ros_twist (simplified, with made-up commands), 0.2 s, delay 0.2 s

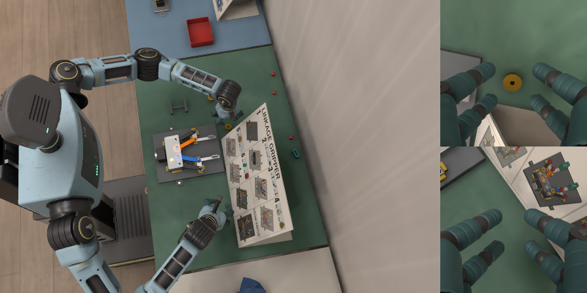R 473 -191 110, 33 46 -82, 81 -59 0, 20, tips 19 -18 131, 19 18 131, -19 18 131, -19 -18 131. L 565 163 64, -1 9 -100, 98 21 1, 34, tips 19 25 131, 19 -25 131, -19 -25 131, -19 25 131. Base. Camera 444 -463 1371, 5 36 -93, 98 -18 -2

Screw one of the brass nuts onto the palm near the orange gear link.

right_twist: {linear: {x: 0.000, y: 0.000, z: 0.000}, angular: {x: 0.00, y: 0.00, z: 0.00}}
right_gripper: {position: 0.020}
right_thumb: {thumb_x: 0.000, thumb_y: 0.000, thumb_z: 0.000}
right_index: {index_x: 0.000, index_y: 0.000, index_z: 0.000}
right_middle: {middle_x: 0.000, middle_y: 0.000, middle_z: 0.000}
right_ring: {ring_x: 0.000, ring_y: 0.000, ring_z: 0.000}
left_twist: {linear: {x: 0.002, y: 0.003, z: -0.074}, angular: {x: 0.01, y: 0.01, z: -0.29}}
left_gripper: {position: 0.034}
left_thumb: {thumb_x: 0.000, thumb_y: 0.000, thumb_z: 0.000}
left_index: {index_x: 0.000, index_y: 0.000, index_z: 0.000}
left_middle: {middle_x: 0.000, middle_y: 0.000, middle_z: 0.000}
left_ring: {ring_x: 0.000, ring_y: 0.000, ring_z: 0.000}
cmd_vel: {linear: {x: 0.000, y: 0.000}, angular: {z: 0.00}}
